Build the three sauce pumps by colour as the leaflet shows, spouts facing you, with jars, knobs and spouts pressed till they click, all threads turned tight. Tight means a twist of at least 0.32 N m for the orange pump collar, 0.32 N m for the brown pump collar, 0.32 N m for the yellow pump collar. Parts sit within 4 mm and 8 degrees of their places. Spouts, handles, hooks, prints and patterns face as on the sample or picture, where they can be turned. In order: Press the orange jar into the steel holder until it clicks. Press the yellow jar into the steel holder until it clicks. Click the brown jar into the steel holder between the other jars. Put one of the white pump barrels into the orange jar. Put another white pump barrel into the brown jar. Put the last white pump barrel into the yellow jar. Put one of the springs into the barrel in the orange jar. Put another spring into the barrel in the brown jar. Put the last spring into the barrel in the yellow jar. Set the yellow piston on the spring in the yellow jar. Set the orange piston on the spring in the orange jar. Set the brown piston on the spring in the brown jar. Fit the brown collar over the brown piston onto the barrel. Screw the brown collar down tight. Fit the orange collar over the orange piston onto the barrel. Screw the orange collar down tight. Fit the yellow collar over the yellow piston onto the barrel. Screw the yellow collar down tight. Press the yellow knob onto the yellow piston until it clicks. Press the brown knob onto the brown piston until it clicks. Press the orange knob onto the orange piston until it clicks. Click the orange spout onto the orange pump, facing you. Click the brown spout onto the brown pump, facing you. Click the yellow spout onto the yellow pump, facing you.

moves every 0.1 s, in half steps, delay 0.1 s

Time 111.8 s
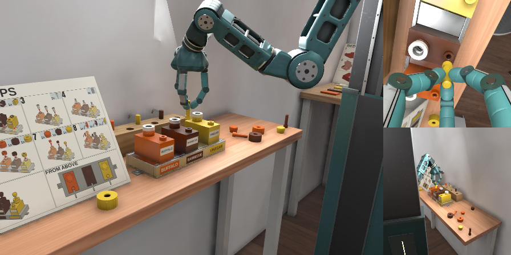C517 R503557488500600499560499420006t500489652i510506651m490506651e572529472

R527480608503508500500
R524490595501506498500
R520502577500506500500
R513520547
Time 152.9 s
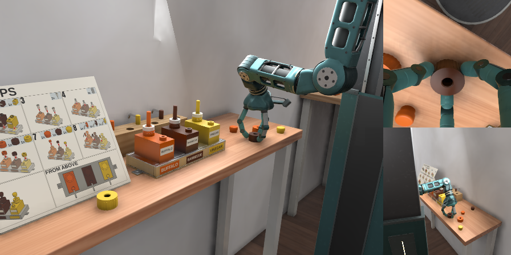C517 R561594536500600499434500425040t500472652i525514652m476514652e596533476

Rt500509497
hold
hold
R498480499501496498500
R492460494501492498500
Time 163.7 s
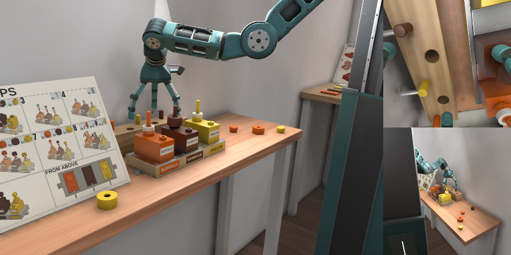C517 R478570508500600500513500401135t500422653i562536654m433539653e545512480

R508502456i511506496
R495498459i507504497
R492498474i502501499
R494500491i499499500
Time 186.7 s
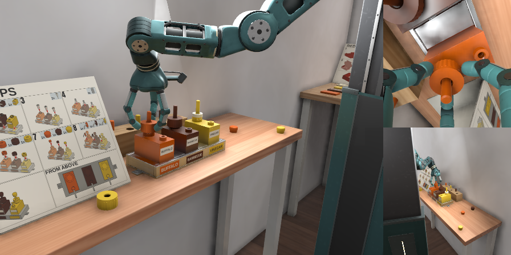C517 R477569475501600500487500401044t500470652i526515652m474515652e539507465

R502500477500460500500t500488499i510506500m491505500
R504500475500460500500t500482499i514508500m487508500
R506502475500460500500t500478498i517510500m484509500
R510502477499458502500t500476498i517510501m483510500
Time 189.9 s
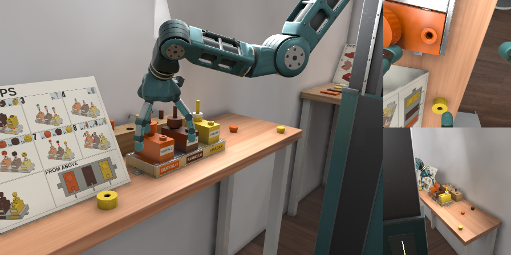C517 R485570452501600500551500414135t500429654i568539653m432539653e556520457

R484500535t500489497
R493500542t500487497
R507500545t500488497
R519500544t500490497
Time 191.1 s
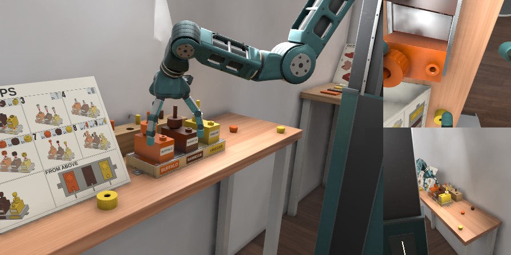C517 R492570462500600500551500414145t500414650i568539653m432539653e563524462

R500500460t500511503
R487500460t500510503
R475500466
R469502475
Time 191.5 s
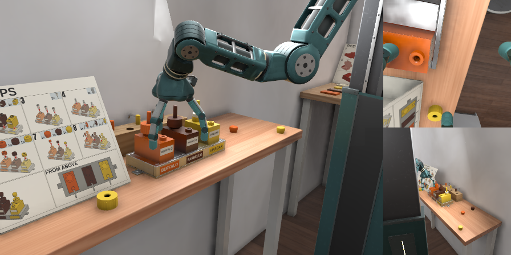C517 R493570456500600501550501413137t500426654i568539653m432539653e563524460

R466500485t500499500
R466498495t500496499
R468498506t500495499
R471500516t500493498
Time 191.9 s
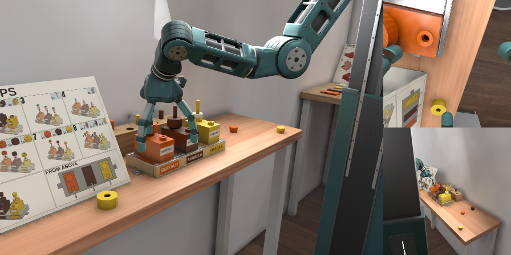C517 R486570452501600500551500414135t500429654i568539653m432539653e558520457

R476500525t500491498
R482500534t500488497
R493500542t500487496
R505500546t500487496
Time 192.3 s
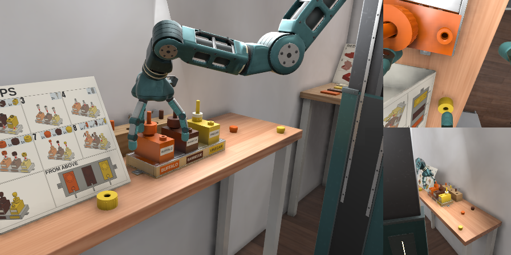C517 R481570456500600500552500415137t500427654i568539653m432539653e554518458

R521498543t500489496
R529496532
R522498517t500499500
Rt500502501
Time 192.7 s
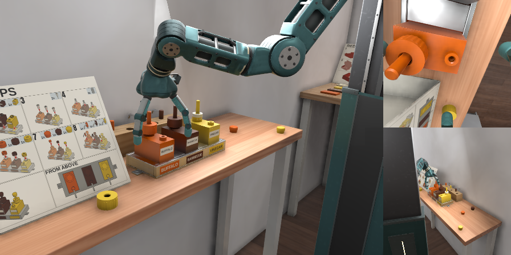C517 R484570463500600500552500414145t500414650i568539653m432539653e556520462

Rt500504502
Rt500505502
Rt500506502
Rt500507502
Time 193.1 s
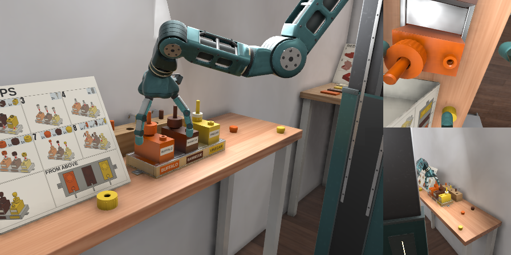C517 R484570463500600500551500414144t500416651i568539653m432539653e557521462

R509500502t500508502
R520500503t500508502
R530500500t500509503
R535500493
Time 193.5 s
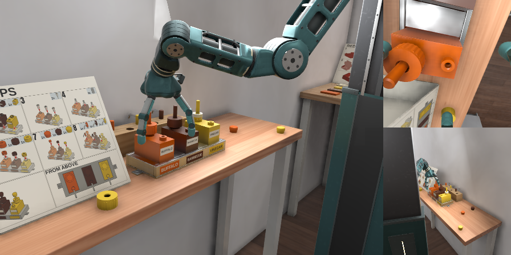C517 R486570464500600500551500414143t500417651i568539653m432539653e558522462

R533500482t500510503
R529500474t500511503
R518500466
R506500462t500510502
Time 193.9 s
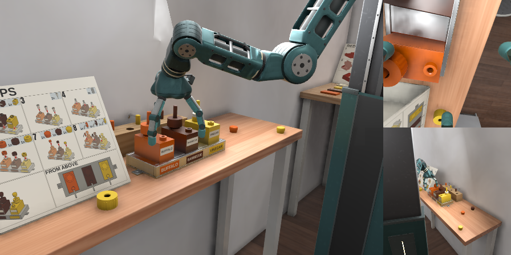C517 R492570462500600500550500413140t500422653i568539653m432539653e563524462

R495502464
R487500468t500501500
R481500476t500496499
R476500482t500493499
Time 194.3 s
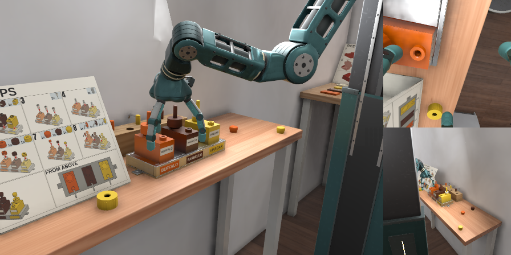C517 R491570455500600500551500414135t500429654i568539653m432539653e563524459

R471498488t500494499
R470498497t500493498
R467500508t500492498
R467500521t500491497
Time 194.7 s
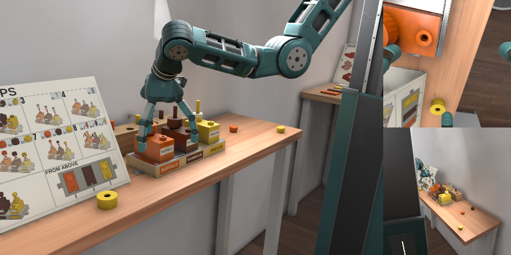C517 R486570452501600500551500414136t500428654i568539653m432539653e558520457

R475496524t500489497
R483488520t500488497
R491482518t500488497
R496480519t500490497
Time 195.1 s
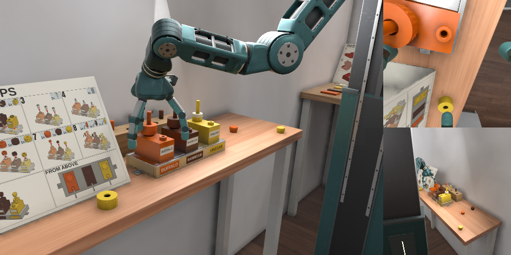C517 R481569454501600500552499414140t500422653i568539653m432539653e554518458

R499486524
R502494531t500499499
R509500534t500505502
R518500533t500507502
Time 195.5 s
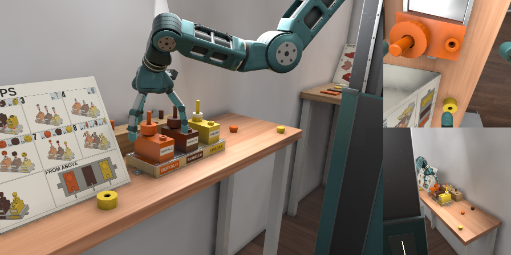C517 R481567460500600500551500414145t500415650i568539653m432539653e553518460

R519500524
R512500511
hold
hold
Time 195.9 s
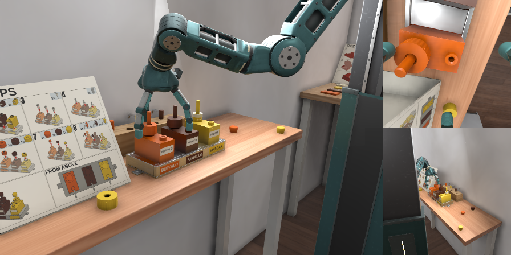C517 R484567464500600500551500414141t500421652i568539653m432539653e556520462

R498500499
hold
R498500503t500502501i498499500m502499500
R491500518t500508501i493496500m507496500
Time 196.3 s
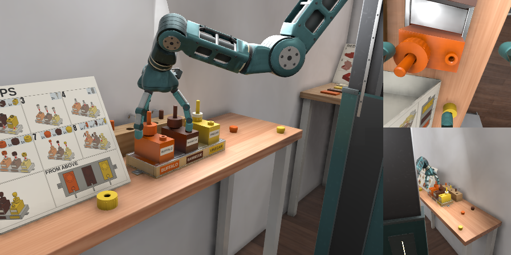C517 R484567464500600500551500414141t500421652i568539653m432539653e556520462

R483500532500498500500t500511500i490494500m510494500
R483500537500486500500t500510500i490495500m509495500
R487500530500472500500t500507500i491495500m509495500
R491502526500464500500t500505500i490494500m510494500
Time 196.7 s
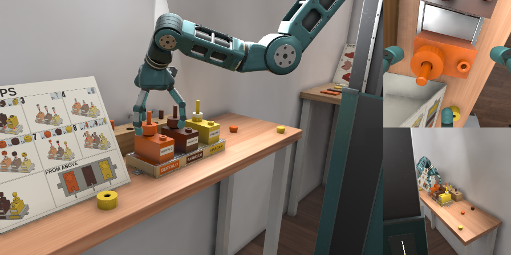C517 R480567470501600500556500417118t500432653i558533653m442533653e555519464

R490502523500462500500t500505500i490494500m510494500
R488506519500462500500t500506500i490494500m510494500
R487510518499462502500t500507500i490494500m510494500
R489514512499462502500t500508500i490494500m510494500
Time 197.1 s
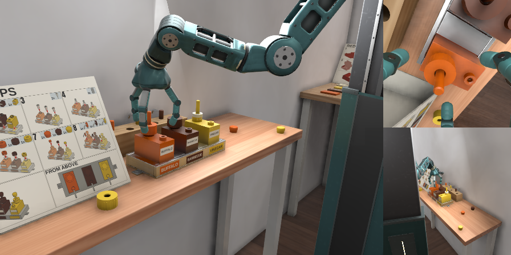C517 R478568474501600500576500435096t500439653i547527653m454527653e556521467

R491514508499462502500t500509500i490494500m510494500
R495512504502464501500t500509500i490494500m511494500
R499510502502464501500t500509500i490494500m509495500
R500506500500464500500t500511500i495497500m505497500
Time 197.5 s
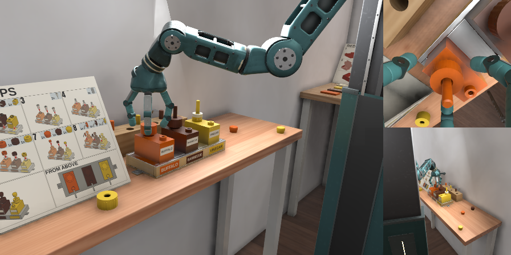C517 R477571476500600501591500458071t500450653i535520653m466520653e558522470

R500502500500464500500t500512500i496498500m503498500
R500500500499478502500t500512500
R500500500499492502500t500503499i494497498m506497498
Rt500502500i499500500m501500500
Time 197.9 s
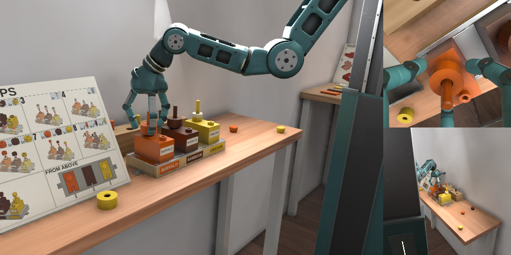C517 R477571476500600500597500476054t500463653i530517653m470517653e559523471

Rt500502500
Rt500503500
hold
Rt500505500i495497500m505497500
Rt500505500i495497500
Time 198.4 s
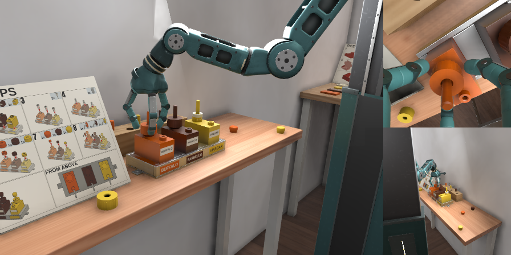C517 R477571476500600500597501476052t500465653i529517653m471517653e559523471

Rt500505500
Rt500501500i499499500m501499500
Rt500504498i495497497m506496497
R500500500501502498500t500509496i487493494m513492494
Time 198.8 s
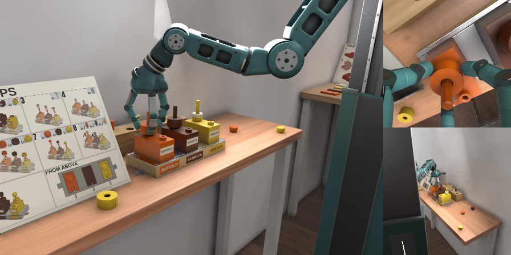C517 R477571476500600500597500476042t500470653i525514653m474515653e559523471

Rt500515494i481489490m520488490
R500500500500504500500
R500498500499506502500
R502498501500510500500m519489491
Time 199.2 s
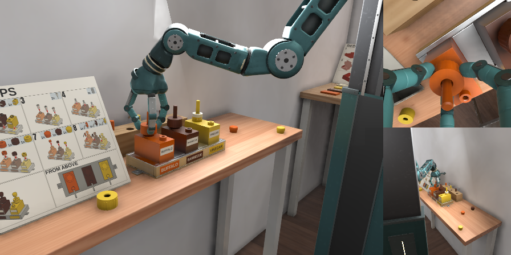C517 R477571476500600501597500474038t500473651i523513651m476514652e559523471

R502498501500532500500i482490492
R500498500500568500500
R500498500500594500500
R500498500500604500500
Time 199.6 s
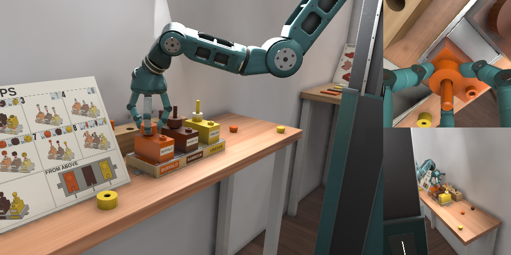C517 R477571475500600500584500445038t500473651i523513651m476514652e558522470

R500498500500604500500
R499498502500606500500
R499498502501606498500
R499498502501606498500
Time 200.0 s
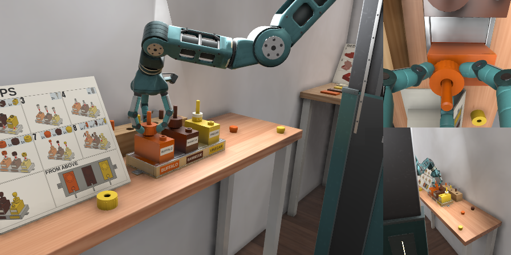C517 R477571475500600500525500403038t500473651i523513651m476514652e548515466

R499498502500604500500
R499498502500604500500
R500496503500584500500
R500496503500544500500
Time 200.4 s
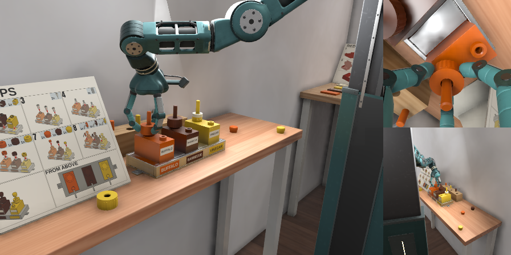C517 R477571475500600500454500411038t500473651i523513652m476514652e534501465

hold
hold
Rt500510497i486492494m514492494
Rt500503499i495497498m505497498
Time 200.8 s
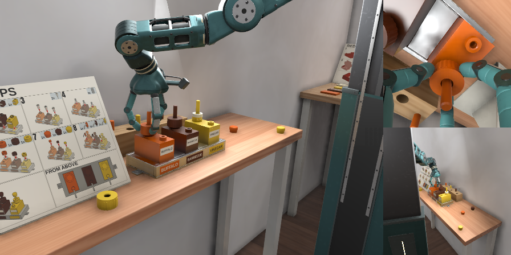C517 R477571475501600500445501416038t500473651i523513652m476514652e530496466

Rt500499500i501500500m499500500
Rt500499500
R500500503499496502500t500498500i501501500m499501500
R499502502499486502500t500498500i501501500m499501500
R500502500497454500500
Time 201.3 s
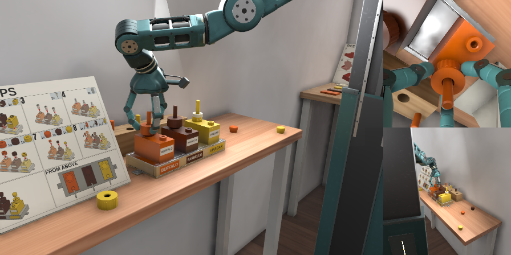C517 R477571476500600500446500416042t500471652i526515652m474515652e531496466

R498502499498418499500i500500499
R501502498500396500500
R501500498502392501500
R503500500500394500500
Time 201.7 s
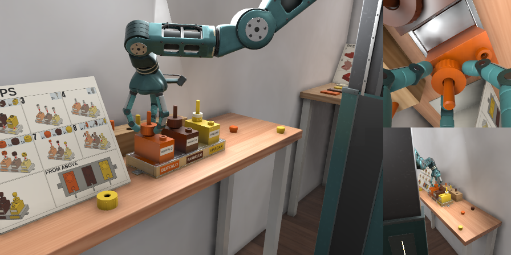C517 R476571476501600499491499400045t500470652i527516652m473515652e540508465

R502500501500392500500t500499500i501501501m499501500
R502500501500392500500t500498500
R502500501500392500500t500498501i502501501
R500500500499394502500m499501500
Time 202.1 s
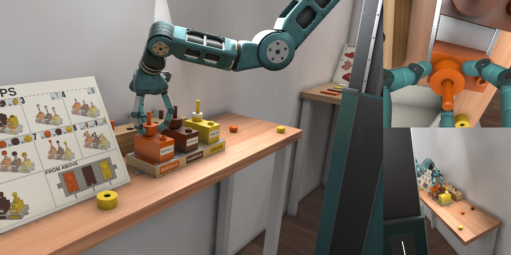C517 R477571476501600500562499422046t500469652i527516652m473516652e553518467

R500500503499400502500
R500500503500434503500
hold
R500502500500496500500
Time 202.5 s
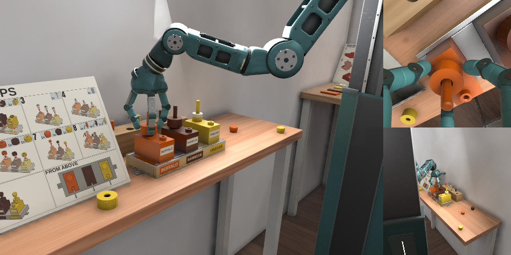C517 R477571476500600501597500475049t500468653i528516652m472516652e559523471

hold
Rt500503500i498499500m502499500
R501500498t500505500i496498500m504498500
R501500498500502500500t500505500
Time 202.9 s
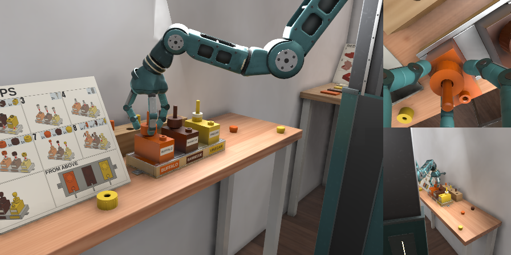C517 R476571476500600501597500477048t500468653i528516652m472516652e559523471

R500500500500506500500i496498500m504498500
R502500501500516500500t500504498i495497498m505497498
R502500501500544497500t500510496i488493495m513493495
R500500500500574497500t500515493i483490491m519489491
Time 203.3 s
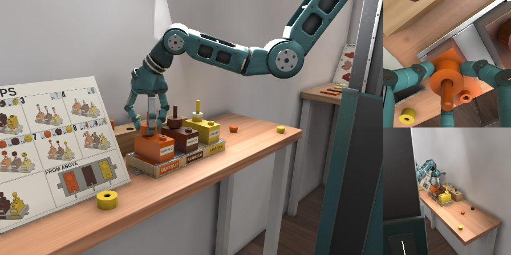C517 R477571476500600500596500472041t500472653i524514652m474515653e559523471

R500500500500592500500t500514494i486492493m517490492
R500498500502596501500t500515494i484491492m519489491
R500498500502596501500
R500498500500598500500t500515494
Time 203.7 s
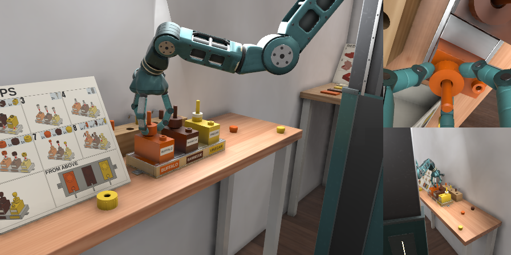C517 R477572476500600500565500424037t500473652i522513651m476514652e554519468

R499498502500598500500
R499498502501598498500
R498498499501598498500
R497498500500594500500
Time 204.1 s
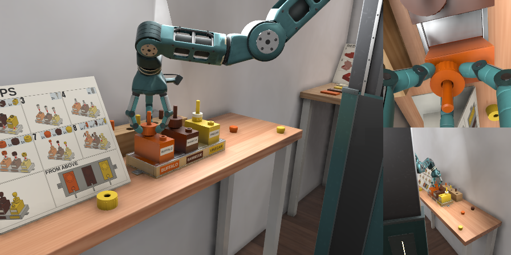C517 R477572476500600500505500400037t500474651i523513651m475514652e543511465

R500496500500562500500t500513495i483490492m520488490
R499498502500530500500
R499498502
hold
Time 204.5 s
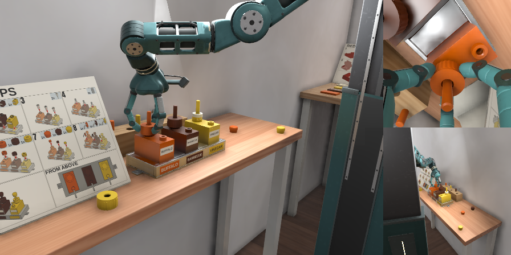C517 R477572476501600500463501407037t500474651i523513651m475514652e535502465

Rt500510496i486493494m515491493
Rt500503499i495497498m505497498
R499496502t500499500i501500500m499500500
Rt500498500
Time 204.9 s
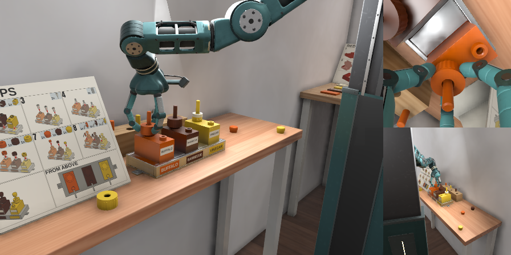C517 R477571476501600500462500407038t500474651i524514651m475515652e534501465

Rt500498500i501500500m499501500
Rt500497500i501500500m498501500
R500500497500500500500t500494500i504502500m495503500
Rt500493501i505503500m496502500
